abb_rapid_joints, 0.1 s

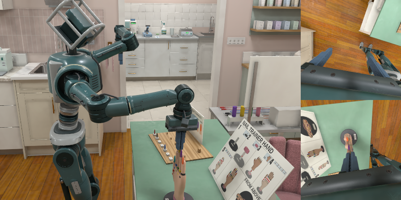R joints 86 73 -76 74 -94 101 -94, 447 -536 261, -3 0 -100, -100 -7 3, 2. L joints 113 -9 80 107 64 96 79, 293 495 376, 0 0 -100, 0 -100 0, 110. Torso joints 498. Base. Camera 174 -1506 801, 15 93 -33, 99 -16 1
T_ROB_R: MoveAbsJ [85.9,73.0,-75.9,74.0,-94.0,101.4,-93.7], vmax, fine, tool0;
T_ROB_R: g_MoveTo 2.1;
T_ROB_L: MoveAbsJ [112.7,-9.2,80.0,107.1,64.5,95.7,78.8], vmax, fine, tool0;
T_ROB_L: g_MoveTo 110.0;
Set_torso [498.2];
Set_base [0.0,0.0,0.0];

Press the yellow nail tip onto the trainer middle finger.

T_ROB_R: MoveAbsJ [85.8,72.9,-75.9,73.9,-93.9,101.4,-93.7], vmax, fine, tool0;
T_ROB_R: g_MoveTo 0.1;
T_ROB_L: MoveAbsJ [112.7,-9.3,79.9,107.0,64.4,95.8,79.0], vmax, fine, tool0;
Set_base [0.0,0.2,0.0];
